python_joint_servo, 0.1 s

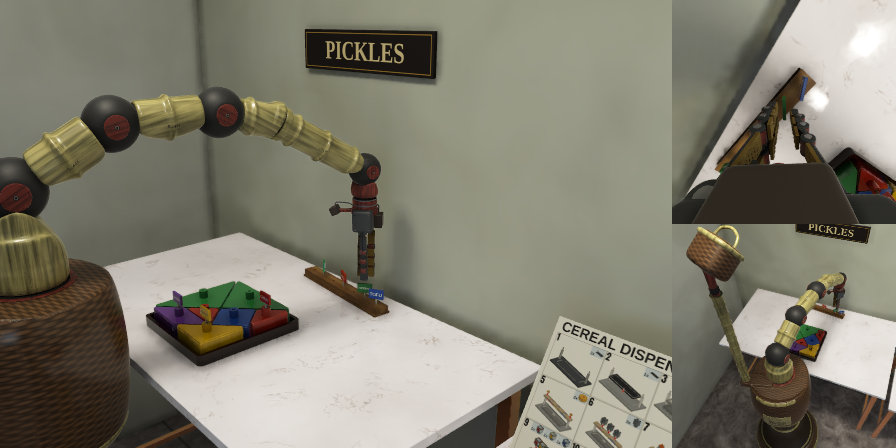R joints 26 60 18 42 0 59 42, 758 -348 100, 1 0 -100, -93 -37 -1, 19. Torso joints 329. Base. Camera -617 -1189 757, 79 53 -31, 56 -83 -1
arm.servo_j([0.449, 1.048, 0.316, 0.740, 0.006, 1.025, 0.740])
arm.gripper.move(0.019)
torso.move(0.329)
base.move(0.000, 0.000, 0.000)

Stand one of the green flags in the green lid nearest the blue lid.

arm.servo_j([0.449, 1.053, 0.317, 0.739, 0.007, 1.020, 0.740])
arm.gripper.move(0.018)
